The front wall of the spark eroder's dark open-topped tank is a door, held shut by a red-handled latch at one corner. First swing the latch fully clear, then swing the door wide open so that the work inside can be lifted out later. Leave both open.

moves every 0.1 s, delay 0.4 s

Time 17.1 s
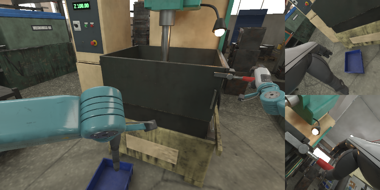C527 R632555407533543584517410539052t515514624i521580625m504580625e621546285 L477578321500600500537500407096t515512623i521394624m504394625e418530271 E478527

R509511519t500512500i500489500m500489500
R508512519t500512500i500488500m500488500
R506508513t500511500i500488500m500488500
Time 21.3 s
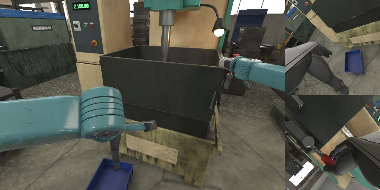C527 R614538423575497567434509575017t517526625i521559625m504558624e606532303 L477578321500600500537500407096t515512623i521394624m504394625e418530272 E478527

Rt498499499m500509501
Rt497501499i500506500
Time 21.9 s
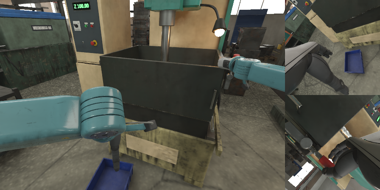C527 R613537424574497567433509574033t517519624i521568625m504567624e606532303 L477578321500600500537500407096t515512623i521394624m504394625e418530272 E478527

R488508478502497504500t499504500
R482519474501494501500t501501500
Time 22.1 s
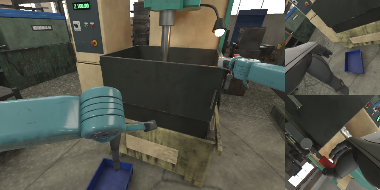C527 R613538424574497567433509574036t516519624i521570625m504570625e606532303 L477578321500600500537500407096t515512623i521394624m504394625e418530272 E478527

R478532476501493500500
R479543481502492499500
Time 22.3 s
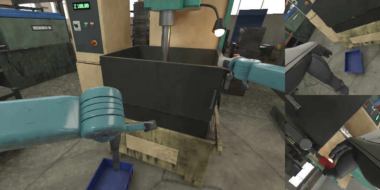C527 R613537423574499567433505574036t514520624i521571626m504571625e607532302 L477578321500600500537500407096t515512623i521394624m504394625e418530272 E478527

R482549488502492499500
R486552493501492499500
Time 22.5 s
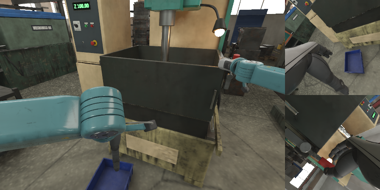C527 R610539418573501569431501573033t514523624i521571626m504571625e611535298 L477578321500600500537500407096t515512623i521394624m504394625e418530272 E478527

R488554498501492499500
R490554503501492500500e491510512
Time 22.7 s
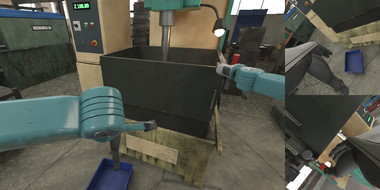C527 R606545413569500572428501569032t514523624i521571626m504571625e615538295 L477578321500600500537500407096t515512623i521394624m504394625e418530272 E478527

R493554508501492500500
R498550514501492499500
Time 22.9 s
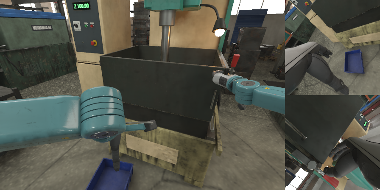C527 R601555410565498576424500565033t515523624i521571626m504571625e616541293 L477578321500600500537500407096t515512623i521394624m504394625e418530272 E478527

R505548521501492499500
R510535527501493500500
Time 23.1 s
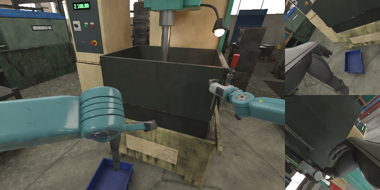C527 R599566410560497580420500560033t515523624i521571626m504571625e616544293 L477578321500600500537500407096t515512623i521394624m504394625e418530272 E478527

R513517530
R514503527
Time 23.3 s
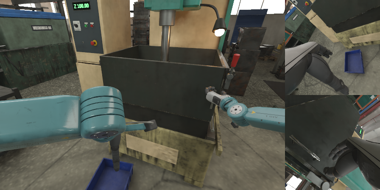C527 R597577412556496583417500556033t515523624i521571626m504571625e613546297 L477577321500600500537500407096t515512623i521394624m504394625e418530271 E478527

R512498522
R508498515
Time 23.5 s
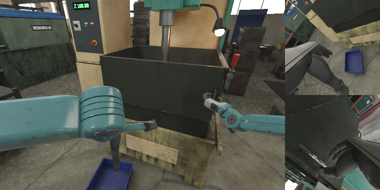C527 R598587416551495586414500551033t515523624i521571626m504571625e608550302 L477577321500600500537500407096t515512623i521394624m504394625e418530272 E478527

hold
hold
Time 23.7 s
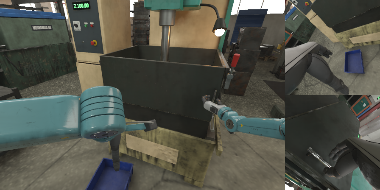C527 R600591422548495588412500548033t515523624i521571626m504571625e602555306 L477577321500600500537500407096t515512623i521394624m504394625e418530271 E478527

R501499500
hold
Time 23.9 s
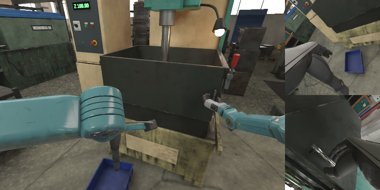C527 R603591427548495588412500548033t515523624i521571626m504571625e596557310 L477577321500600500537500407096t515512623i521394624m504394625e418530272 E478527

hold
Rt500502500i500496500m500497500
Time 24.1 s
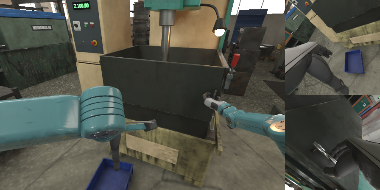C527 R604591428548495588412500548033t515523624i521571626m504571625e594559311 L477577321500600500537500407096t515512623i521394624m504394625e418530271 E478527

Rt500504500i500494500m500495500
Rt500504500i500494500m500495500
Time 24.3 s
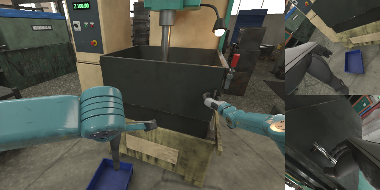C527 R604591429548495588412500548033t515523624i521571626m504571625e594559311 L477577321500600500537500407096t515512623i521394624m504394625e418530272 E478527

Rt500504500i500493500m500495500
Rt500504500i500493500m500495500
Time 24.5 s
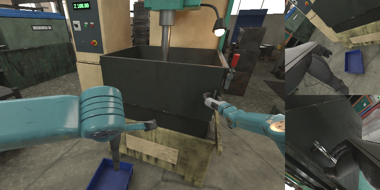C527 R604591429548495588412500548033t515523624i521571626m504571625e594558311 L477577321500600500537500407096t515512623i521394624m504394625e418530272 E478527

Rt500504500i500493499m500495500
Rt500504500i500493499m500495500
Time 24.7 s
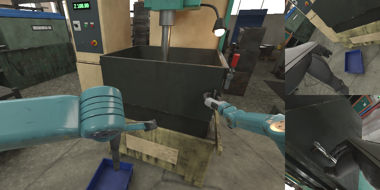C527 R604591429548495588412500548027t515525624i521566626m504567625e594559311 L477577321500600500537500407096t515512623i521394624m504394625e418530272 E478527

Rt500504500i500494500m500495500
Rt500504500m500495500
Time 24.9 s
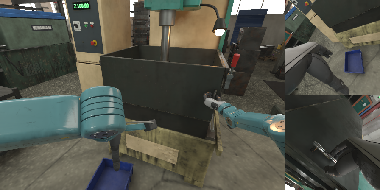C527 R604591429548495588412500548021t515527624i521563626m504565625e594559311 L477577321500600500537500407096t515512623i521394624m504394625e418530272 E478527

Rt500504500i500495500m500495500
Rt500504500m500494500
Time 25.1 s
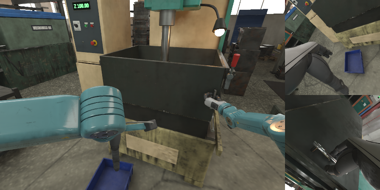C527 R604591429548495588412500548015t515530624i521558625m504562625e594558311 L477577321500600500537500407096t515512623i521394624m504394625e418530271 E478527

Rt500504500m500494500
Rt500504500
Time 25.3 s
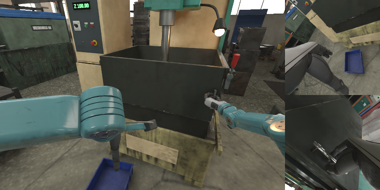C527 R604591429548495588412500548010t515532624i521555626m504559626e594558311 L477577321500600500537500407096t515512623i521394624m504394625e418530271 E478527

Rt500505500
R499500499t500505500 L500498500
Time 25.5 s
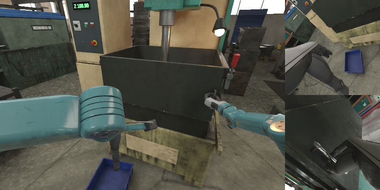C527 R604591429548495588412500548005t515534624i521553626m504556626e594558311 L477577321500600500537500407096t515512623i521394624m504394625e418530271 E478527

R497500492t500505500 L503491497501499501500
R493500484500499500500t501506498i499495499m500497499 L506482495501498502500
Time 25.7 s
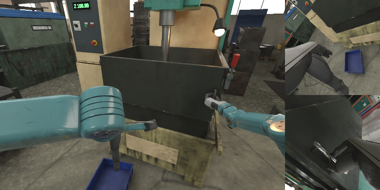C527 R604591429548495588412500548000t515537624i521551625m504552626e594558311 L477577321500600500537500407096t515512623i521394624m504394625e418530271 E478527

R488499475500497500500t502515493i498489495m500494497e529485483 L510470491502496503500
R482499468500496500500t503525488i498480491m501491495e531484478 L512461489503495504500e521460494
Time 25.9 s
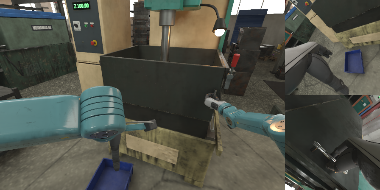C527 R604591429548495588412500548000t515539624i521551625m504550626e594558311 L477577321500600500537500407096t515512623i521394624m504394625e418530271 E478527

R476499458500495500500t503527486i498479489m501492495e533486473 L513457488504494505500e525446486
R471499451500495500500t503527487i499481491e532489470 L513456487504494505500e528444481
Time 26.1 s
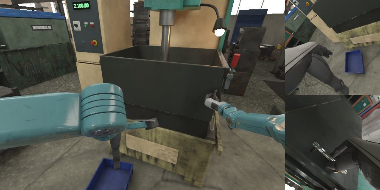C527 R603591426548495588412500548000t515539625i522552626m504550626e596557310 L478575321499600501538501408096t515512623i521394624m504394625e419529271 E478527

R468499450501495499500t503526488e527492471 L513457488503494505500e529451479
R467500452501495499500i498482491 L512458489503495504500e528460479
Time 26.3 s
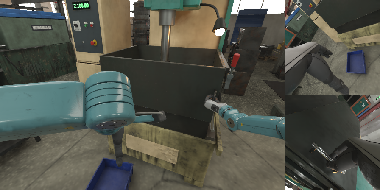C527 R600591421546495589411500546000t515540624i520551625m504548624e601555306 L480568319497600502541503409096t515512623i521394624m504394625e421525271 E478527

R466500453501495500500 L511466491502496504500e522473484
R464500454500495500500 L507475493502497503500e517482488
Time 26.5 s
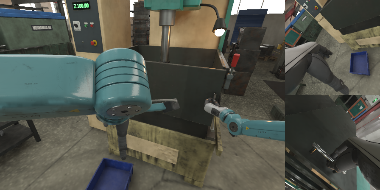C527 R595591412543495590410500543000t515541623i520550625m505546623e608552301 L483559317493600505545508411096t515512623i521394624m504394625e426514269 E478527

R463500455500496499500 L504487497e510489492
R462500456501496499500
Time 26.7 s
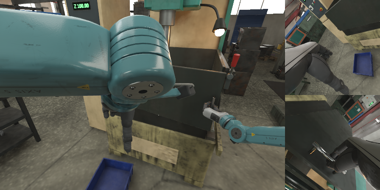C527 R589591402540495591409500541000t515541623i521550625m505546623e614550295 L485550314489599507548511413096t515512623i521394624m504394625e432503265 E478527

R461500458501496500500
R459500459500497500500 L499500500
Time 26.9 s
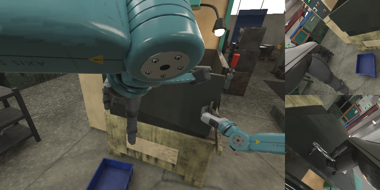C527 R581591392537494593407500537000t515542623i522549625m505545623e618549290 L487543312486599508550514415096t515512623i521394624m504394625e437497261 E478527

R458500460500497500500
R456500461
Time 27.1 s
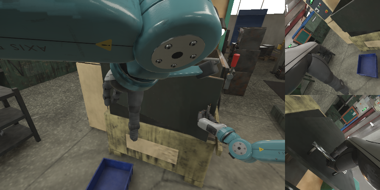C527 R573590383535494594406500535000t516542623i522550625m505545623e620549287 L488541312486599509551515415096t515512623i521394624m504394625e439494259 E478527

R455500463501498499500
R454500464
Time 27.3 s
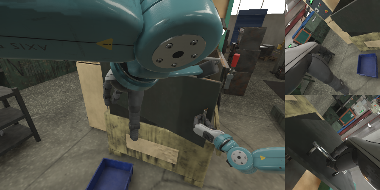C527 R565590374533494594405500533000t516542623i522550625m505545623e621549286 L488541312486599509551515415096t515512623i521394624m504394625e440494259 E478527

R453500465501499500500
R452501466501499500500
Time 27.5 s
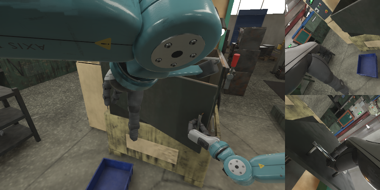C527 R557590365531494595405500531000t515542623i522550625m505545623e620550287 L488541312486599509551515415096t515512623i521394624m504394625e439494259 E478527

R451501467e455523535
R450500469e447524534
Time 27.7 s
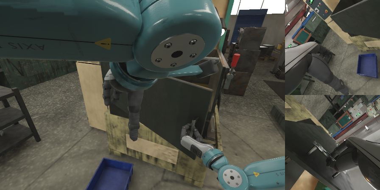C527 R547590358530493595405500530000t515542623i522549625m505545623e617552291 L488541312486599509551515415096t515512623i521394624m504394625e439494259 E478527

R449500470e441527529
R448500471e442537517
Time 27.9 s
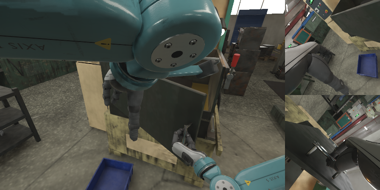C527 R538590350529493595404500529000t515543623i522549625m505545623e612555297 L488541312486599509551515415096t515512623i521394624m504394625e439494259 E478527

R447500473501500500500e445545505
R447500475501501500500e447549494
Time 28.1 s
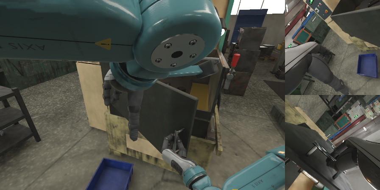C527 R527590344529493596404500529000t515543623i522550625m505545623e603560304 L488541312486599509551515415096t515512623i521394624m504394625e439494259 E478527

R446500476e447548485
R446500477500501500500t504524488e447546478 L500500500
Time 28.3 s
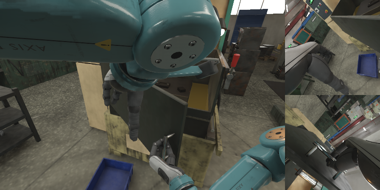C527 R517590338529492595404500529000t515543623i522549625m505545623e591566311 L488541312486599509551515415096t515512623i521394624m504394625e439494259 E478527

R445500479501501500500e447542472
R445500481501502500500e448537466
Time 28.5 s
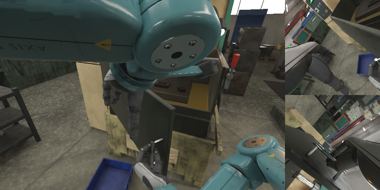C527 R506590332529492595404500529000t515543623i522549625m505545623e579575312 L488541312486599509551515415096t515512623i521394624m504394625e439494259 E478527

R444500482e448529463
R445500484500502499500e447516468
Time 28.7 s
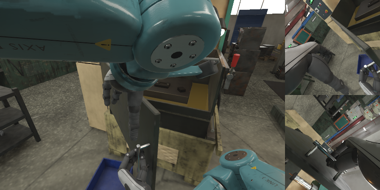C527 R495591327530492595405500530000t515543623i522550625m505545623e568585309 L488541312486599509551515415096t515512623i521394624m504394625e439494259 E478527

R451500487500502499500e451504478
R458500490e458493488
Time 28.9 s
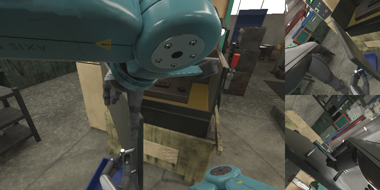C527 R483590323532491594405500532000t515543623i522550625m505545623e556594304 L488541312486599509551515415096t515512623i521394624m504394625e439494259 E478527

R469500493501500500500e469491494
R478500495501500500500t504523489
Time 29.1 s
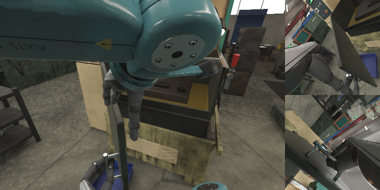C527 R472590320534491594406500534000t515544623i522550625m505546623e545601296 L488541312486599509551515415096t515512623i521394624m504394625e439494259 E478527

R488500497i497481491
hold
